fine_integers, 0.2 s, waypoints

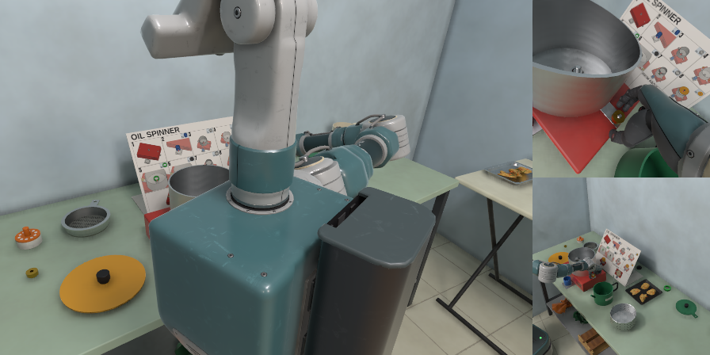R 459 -486 887, -2 17 -99, 100 8 0, 46, tips 15 16 124, 24 78 126, 6 77 125, -10 40 66, -21 39 59. Base. Camera -165 294 1488, 51 -73 -46, -80 -59 6
45902,-48591,88691,-20464,-22059,-1715,4638,1523,1591,12448,2412,7771,12585,593,7689,12546,-978,3990,6599,-2109,3930,5939,0,0,0

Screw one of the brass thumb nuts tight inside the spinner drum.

45917,-48582,88683,-20459,-22061,-1710,3528,1523,2391,12448,2412,6871,12585,593,6889,12546,-985,3992,6559,-2078,3934,5943,3,12,3
